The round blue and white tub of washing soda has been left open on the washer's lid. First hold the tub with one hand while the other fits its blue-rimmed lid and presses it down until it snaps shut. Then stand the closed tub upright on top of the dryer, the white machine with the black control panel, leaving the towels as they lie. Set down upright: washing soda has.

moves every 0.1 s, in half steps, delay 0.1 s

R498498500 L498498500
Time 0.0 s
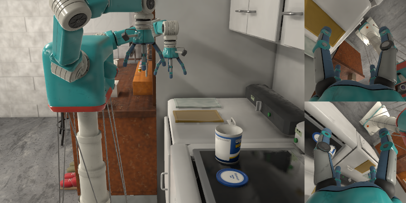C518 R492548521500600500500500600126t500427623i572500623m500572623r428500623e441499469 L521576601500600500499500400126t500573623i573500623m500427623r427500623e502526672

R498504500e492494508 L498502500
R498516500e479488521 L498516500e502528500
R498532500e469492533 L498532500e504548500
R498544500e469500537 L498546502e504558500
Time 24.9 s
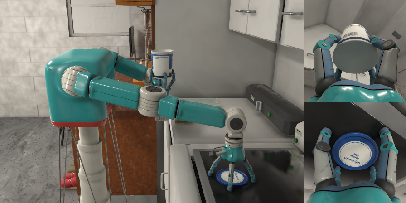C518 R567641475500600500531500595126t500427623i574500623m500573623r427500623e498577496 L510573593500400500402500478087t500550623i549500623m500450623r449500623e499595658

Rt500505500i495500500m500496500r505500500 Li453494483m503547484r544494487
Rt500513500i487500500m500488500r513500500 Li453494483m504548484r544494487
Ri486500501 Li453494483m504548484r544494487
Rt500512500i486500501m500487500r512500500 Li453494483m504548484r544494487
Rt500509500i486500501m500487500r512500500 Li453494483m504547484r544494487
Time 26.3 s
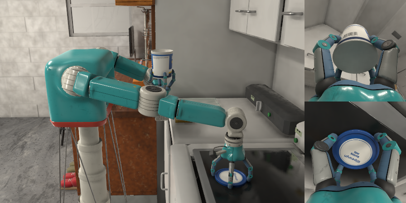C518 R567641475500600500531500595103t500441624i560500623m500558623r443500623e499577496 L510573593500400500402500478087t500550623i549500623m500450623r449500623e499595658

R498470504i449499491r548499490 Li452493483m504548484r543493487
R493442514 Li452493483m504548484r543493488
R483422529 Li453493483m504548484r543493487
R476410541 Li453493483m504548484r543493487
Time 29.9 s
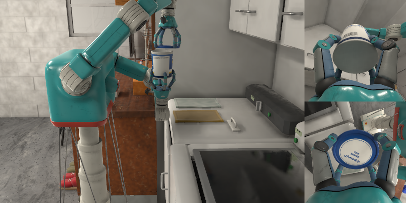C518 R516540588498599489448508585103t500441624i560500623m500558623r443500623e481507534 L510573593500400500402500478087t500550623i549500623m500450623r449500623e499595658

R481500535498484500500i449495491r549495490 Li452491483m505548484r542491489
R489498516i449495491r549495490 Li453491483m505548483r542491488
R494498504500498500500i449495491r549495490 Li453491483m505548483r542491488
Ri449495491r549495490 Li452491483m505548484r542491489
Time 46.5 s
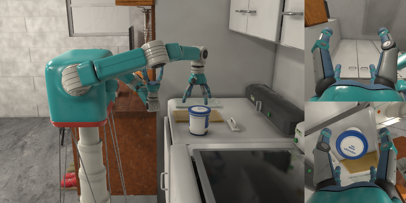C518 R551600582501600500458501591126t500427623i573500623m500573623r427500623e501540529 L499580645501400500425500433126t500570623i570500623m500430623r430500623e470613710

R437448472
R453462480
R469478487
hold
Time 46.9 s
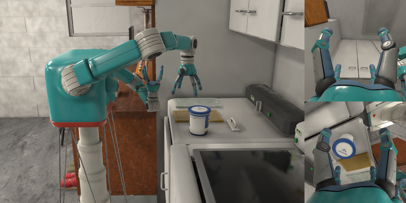C518 R538589576500600500458500591126t500427623i573500623m500573623r427500623e497529517 L499580645500400500425500433126t500570623i570500623m500430623r430500623e470613710

R496496500
hold
hold
hold
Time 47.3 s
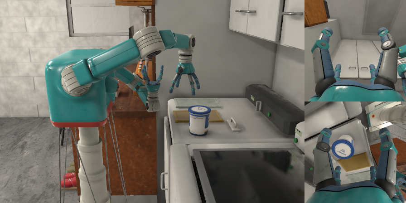C518 R537588576500600500458500591126t500427623i573500623m500573623r427500623e496529516 L499580645501400500425500433126t500570623i570500623m500430623r430500623e470613710

hold
hold
hold
hold
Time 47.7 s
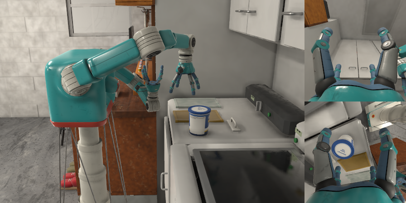C518 R537588576500600500458500591126t500427623i573500623m500573623r427500623e496529516 L499580645501400500425500433126t500570623i570500623m500430623r430500623e470613710

hold
hold
hold
hold
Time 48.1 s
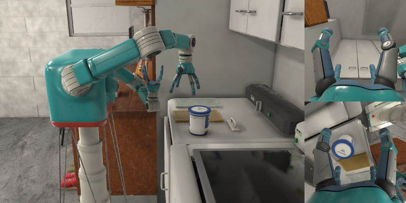C518 R537588576500600500458500591126t500427623i573500623m500573623r427500623e496529516 L499580645501400500425500433126t500570623i570500623m500430623r430500623e470613710

done
